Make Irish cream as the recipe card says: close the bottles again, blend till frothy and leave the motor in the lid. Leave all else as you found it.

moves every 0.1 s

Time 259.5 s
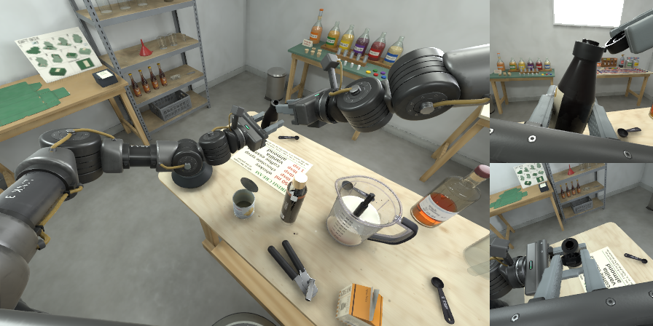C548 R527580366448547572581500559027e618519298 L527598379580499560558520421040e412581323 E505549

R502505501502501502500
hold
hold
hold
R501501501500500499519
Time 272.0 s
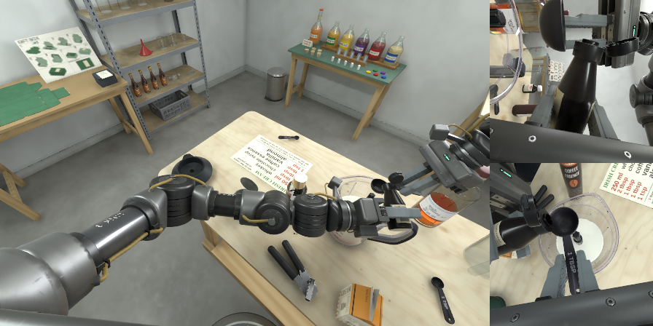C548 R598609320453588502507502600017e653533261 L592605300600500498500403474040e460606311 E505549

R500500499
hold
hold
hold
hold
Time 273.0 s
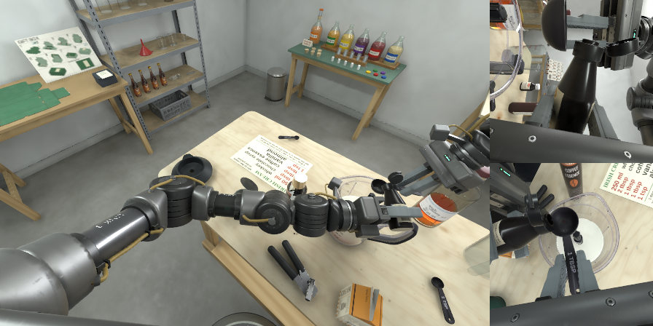C548 R598609320453588502507502600017e653533261 L593605300600500498500402479040e460606311 E505549

hold
hold
hold
hold
L499498500497500500500
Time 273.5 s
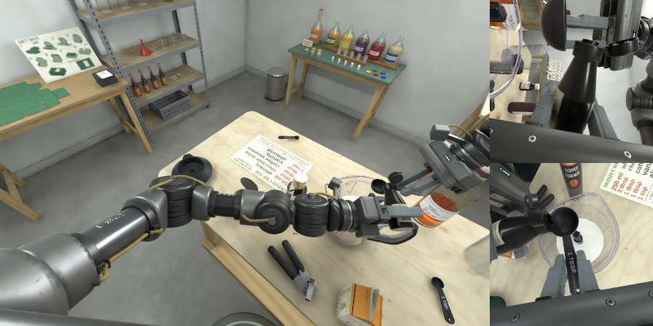C548 R598609320453588502507502600017e653533261 L593604300600500498500402480040e460606311 E505549

L499497500494500500500
L500497499495500500500
L500499499
hold
hold
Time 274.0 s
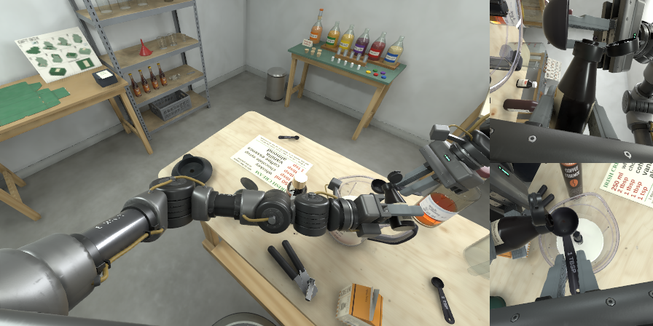C548 R598609320453588502507502600017e653533261 L593604300600500499500401485040e460606311 E505549

hold
hold
L499498500497500500500
L500496500494500500500
L500497499495500500500
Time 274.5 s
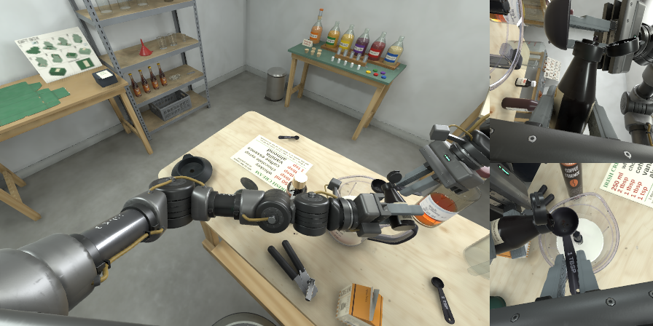C548 R598609320453588502507502600017e653533261 L592603300600500498500401489040e460607311 E505549

L500498499
hold
hold
hold
hold
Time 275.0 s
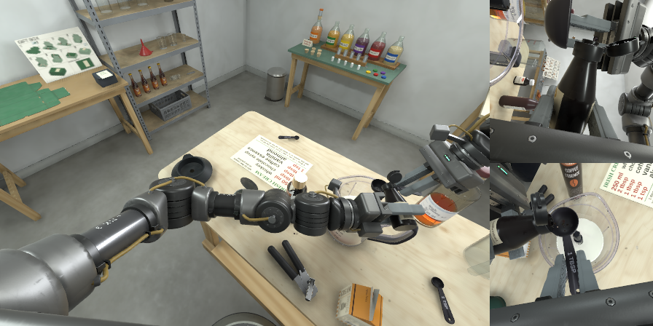C548 R598609320453588502507502600017e653533261 L593603300600500498500400491040e460607310 E505549

hold
L500498500497500500500
L500497500494500500500
L499497500495500500500
hold
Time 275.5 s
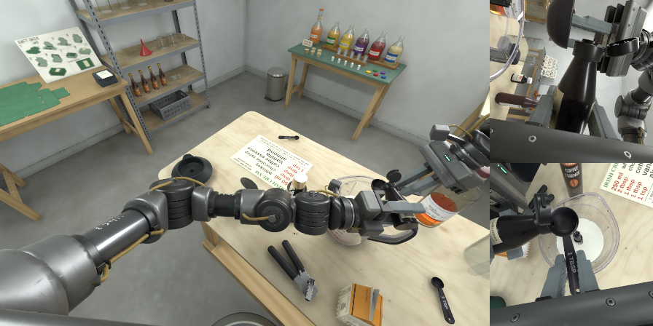C548 R598609320453588502507502600017e653533261 L593602300600500498500400496040e460607310 E505549

hold
L500500500
hold
hold
hold
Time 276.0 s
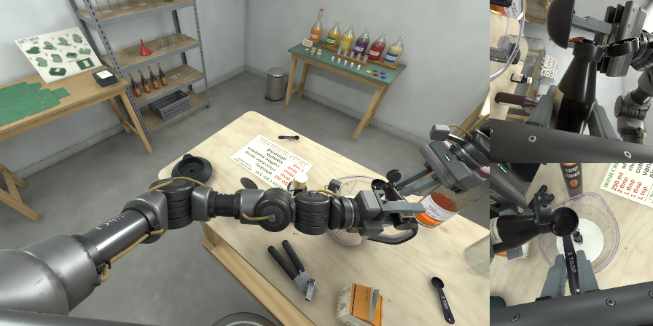C548 R598609320453588502507502600017e653533261 L593602300600500499500400497040e460607310 E505549

L500499499498500500500
L500498499497500500500
hold
hold
hold
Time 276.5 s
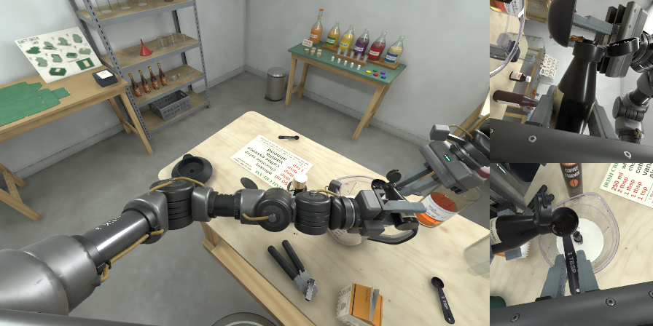C548 R598609320453588502507502600017e653533261 L593602300600500498500400499040e461607310 E505549

hold
hold
L499499500498500500500
L499498500497500500500
L499498500497500500500
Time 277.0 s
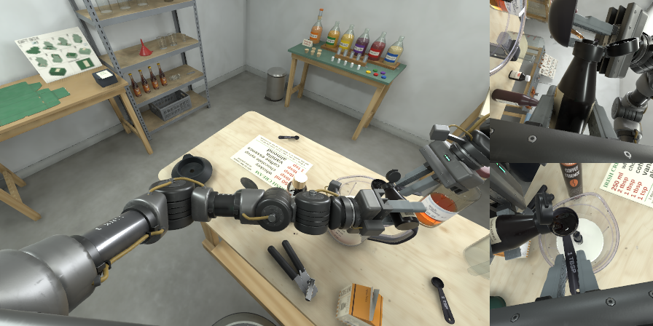C548 R598609320453588502507502600017e653533261 L593601300600500498500400501040e460607310 E505549

hold
hold
L500500500
hold
hold
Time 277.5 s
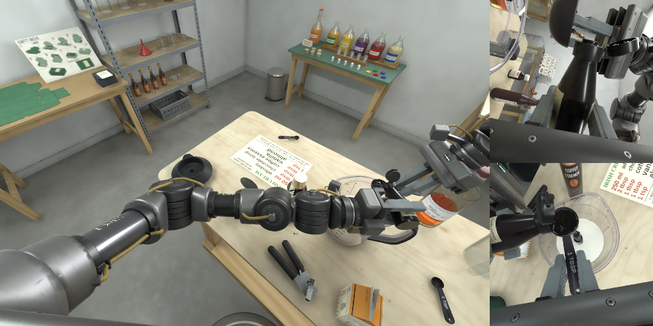C548 R598609320453588502507502600017e653533261 L593601300600500498500400503040e460607310 E505549

L500500500501500500500
L500501500502500500500
L500501500502500500500
L499500500
hold
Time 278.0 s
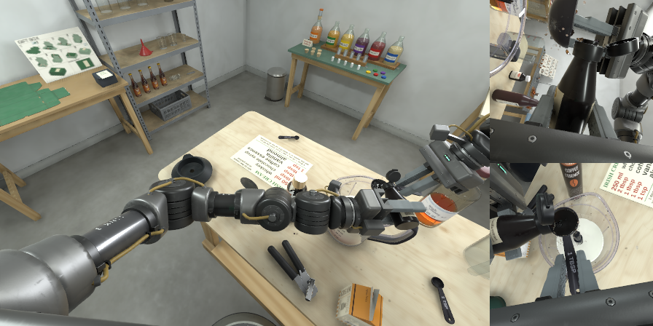C548 R598609320453588502507502600017e653533261 L593601300600500498500400501040e461607310 E505549

hold
hold
hold
hold
L500498500497500500500
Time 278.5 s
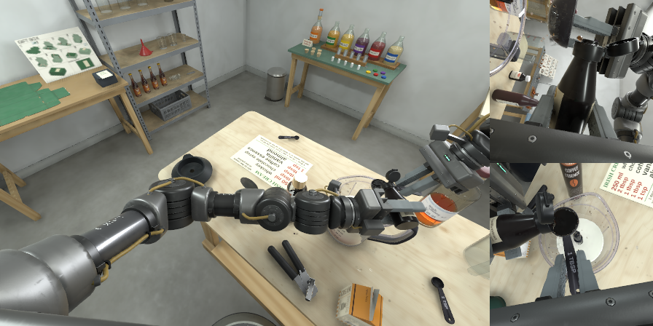C548 R598609320453588502507502600017e653533261 L592601300600500498500400501040e460607310 E505549

L500497500496500500500
L500500499503500500500e500497502
L500506499513500500500e500496503
L499509500518500500500e499496503
L499510500517500499500e499497502
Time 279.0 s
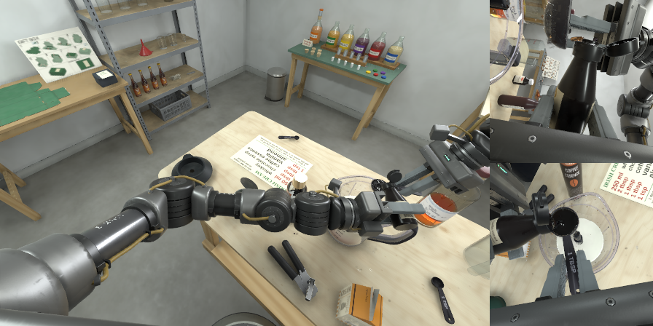C548 R598609320453588502507502600017e653533261 L593603300600501499501401489040e460606311 E505549

L499507500513500499500e500498502
L500505500509500500500
hold
L500500500502500500500
hold
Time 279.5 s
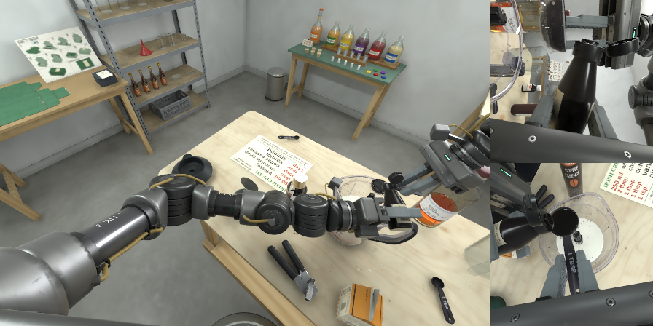C548 R598608320453588502507502600017e653533261 L593605300600500499500403475040e460605311 E505549

hold
hold
hold
hold
hold
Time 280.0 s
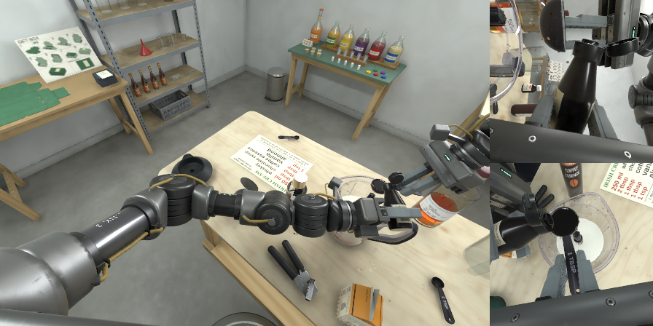C548 R598608320453588502507502600017e653533261 L593605300600500499500403475040e460605311 E505549

hold
hold
hold
hold
hold
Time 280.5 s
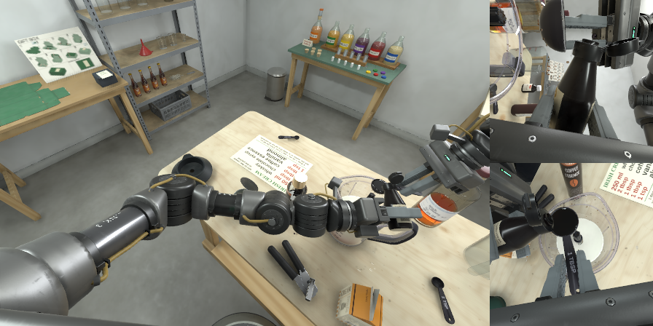C548 R598608320453588502507502600017e653533261 L593605300600500499500403475040e460605311 E505549

hold
hold
hold
hold
L500500499502500500500
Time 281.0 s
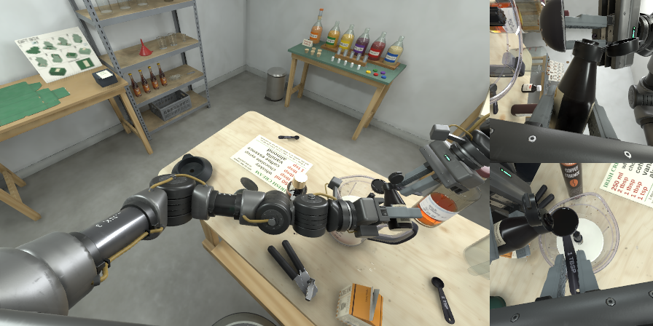C548 R598608320453588502507502600017e653533261 L593605300600500499500403475040e460605311 E505549

L500499498506500500500
L500498496511500500500
L499498495516500500500
L499497494519500500500
L499496495520500499500
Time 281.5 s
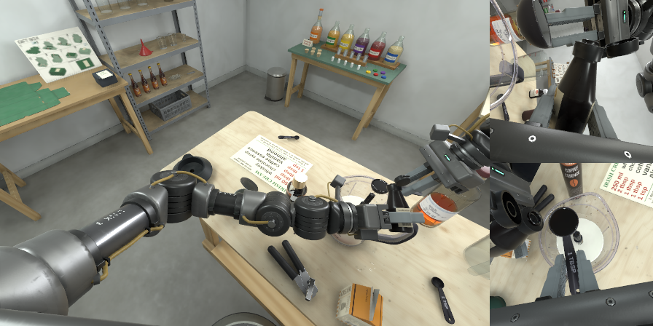C548 R598609320453588502507502600017e653533261 L592604298600501499500411455040e461603313 E505549

L500492496519500499500
L498489499518500500500
L489477511515497502500
R499499500 L478470525512495503500
R499498500500500496500 L468470538510494503500
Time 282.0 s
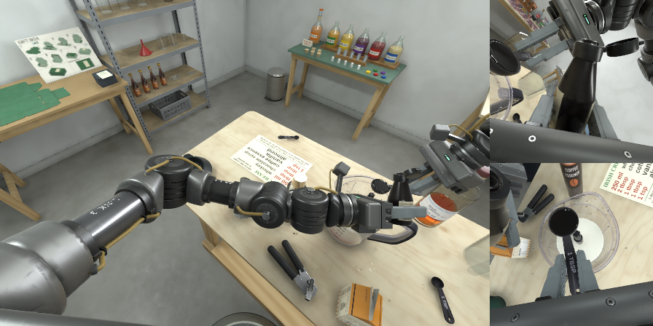C548 R598609320453588502507502600017e653533261 L588596302600502503503427431040e457595319 E505549

R499496500500500492500 L463477546509494502500e462469521
R499492500499500485500 L459484550509493502500
R499490500499500478500 L458489550510493503500
R498488500498500474500e471464532 L458494549511492504500
R498487500498500472500 L457497550512491504500
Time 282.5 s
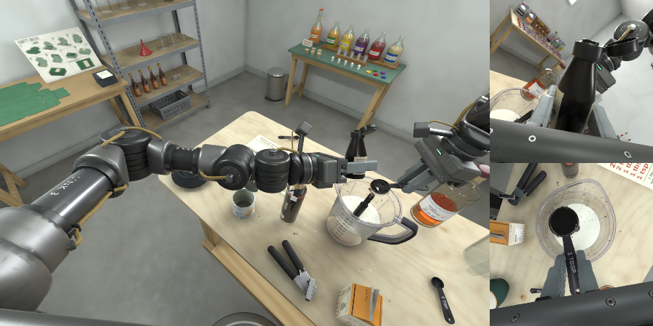C548 R598605320480598500508501600017e646523270 L568588326599506515516441421040e437582327 E505549

R497486501498500471500 L457501550513490504500
R496487501498499471500e445460542 L457504550514490504500
R494488501498499471500e434456540 L458508550515489505500
R493488500498500471500e423457537 L458510551517488506500
R492489500498500471500e415464534 L459513551519486506500
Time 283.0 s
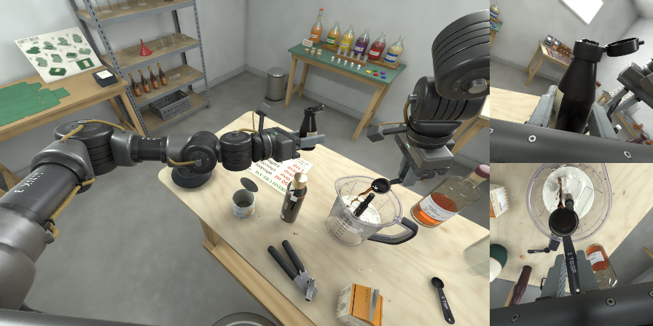C549 R596599320530595497508501600017e617502290 L547591352593508535535465413040e419578326 E505549

R492489500498500471500e411476532 L460515551520485506500
R491491500498499471500e407487528 L463515550520485506500
R490492500498500472500e402496522 L467513547519486506500
R489494501498500473500e405507517 L475508536514490505500
R490494501498500475500e419518515 L483503523509494503500
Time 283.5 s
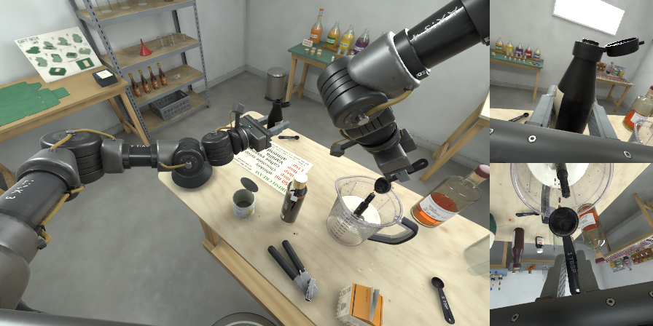C549 R591594320572569494508500600017e570497303 L529597376582501557557498418040e412582323 E505549

R492496500499499481500 L492500510
R496498499499500488500 L499500503501499500500
R500499499500500494500 L502500499
R501500499
hold
